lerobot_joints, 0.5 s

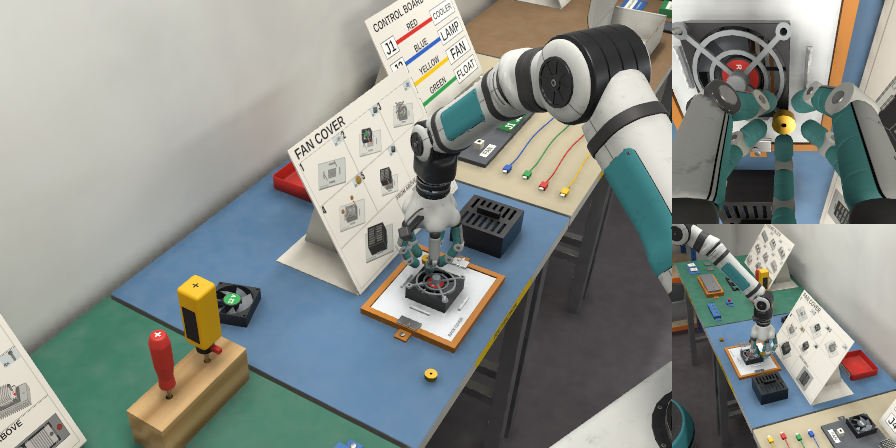R joints 12 52 81 0 46 20, 670 -131 54, 0 0 -100, 85 -53 0, 32, tips 0 -24 146, 23 -7 146, 14 20 146, -14 19 147, -23 -8 146. Torso joints 707. Base. Camera -108 618 922, 66 -46 -59, -58 -82 -1
{"j1.pos": 12.1, "j2.pos": 52.4, "j3.pos": 81.3, "j4.pos": -0.1, "j5.pos": 46.2, "j6.pos": 19.7, "grip.pos": 20, "thumb_x.pos": 0.0, "thumb_y.pos": -24.2, "thumb_z.pos": 146.4, "index_x.pos": 23.0, "index_y.pos": -7.4, "index_z.pos": 146.3, "middle_x.pos": 13.9, "middle_y.pos": 20.0, "middle_z.pos": 146.3, "ring_x.pos": -14.2, "ring_y.pos": 19.3, "ring_z.pos": 146.6, "little_x.pos": -22.7, "little_y.pos": -7.7, "little_z.pos": 146.5, "t1.pos": 707.2, "forward.pos": 0.0, "left.pos": 0.0, "turn_left.pos": 0.0}

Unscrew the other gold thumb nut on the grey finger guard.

{"j1.pos": 12.2, "j2.pos": 52.4, "j3.pos": 81.3, "j4.pos": 0.2, "j5.pos": 46.2, "j6.pos": 79.1, "grip.pos": 21, "thumb_x.pos": 0.0, "thumb_y.pos": -24.3, "thumb_z.pos": 146.4, "index_x.pos": 23.4, "index_y.pos": -6.8, "index_z.pos": 146.0, "middle_x.pos": 14.1, "middle_y.pos": 20.1, "middle_z.pos": 146.3, "ring_x.pos": -14.7, "ring_y.pos": 19.3, "ring_z.pos": 146.4, "little_x.pos": -23.1, "little_y.pos": -8.1, "little_z.pos": 146.6, "t1.pos": 707.2, "forward.pos": 0.0, "left.pos": 0.0, "turn_left.pos": 0.0}
